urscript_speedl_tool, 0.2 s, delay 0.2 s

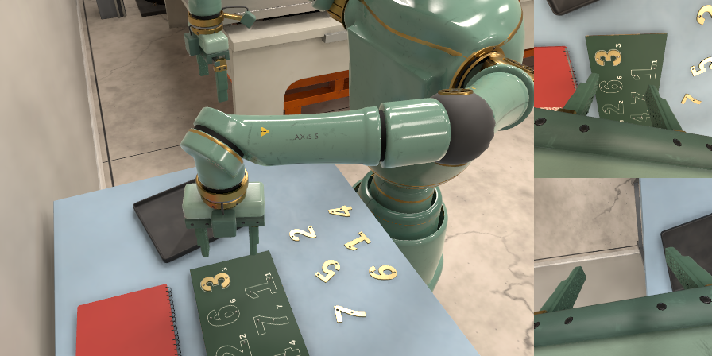R -119 472 817, 0 100 0, 43 0 -90, 110. L -61 532 416, 0 100 1, 100 0 4, 64. Camera 650, 0 68 73, 100 0 0

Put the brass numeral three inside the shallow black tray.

speedl(in_tool([0.000, 0.000, 0.000, 0.00, 0.00, 0.00]), a=5) # right
rq_move(0) # right
speedl(in_tool([0.006, -0.028, 0.086, 0.01, -0.04, -0.45]), a=5) # left
rq_move(106) # left
